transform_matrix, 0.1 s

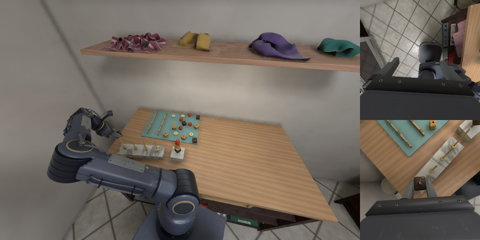R 569 -339 998, -16 -40 -90, -93 37 0, 28. L 370 247 1284, 0 0 -100, 0 -100 0, 110. Base. Head -64 43. Camera 9 -73 1577, 32 -65 -69, -90 -44 0
right matrix: -0.335 -0.929 -0.156 0.569 -0.840 0.369 -0.398 -0.339 0.427 -0.002 -0.904 0.998; gripper: 0.028
left matrix: 1.000 0.000 -0.002 0.370 0.000 -1.000 -0.001 0.247 -0.002 0.001 -1.000 1.284; gripper: 0.110
base: 0.000 0.000 0.000
head: -1.119 0.756

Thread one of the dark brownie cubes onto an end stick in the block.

right matrix: -0.333 -0.930 -0.154 0.571 -0.842 0.367 -0.396 -0.334 0.425 -0.003 -0.905 0.999; gripper: 0.026
left matrix: 1.000 0.000 -0.003 0.370 0.000 -1.000 -0.001 0.247 -0.003 0.001 -1.000 1.284
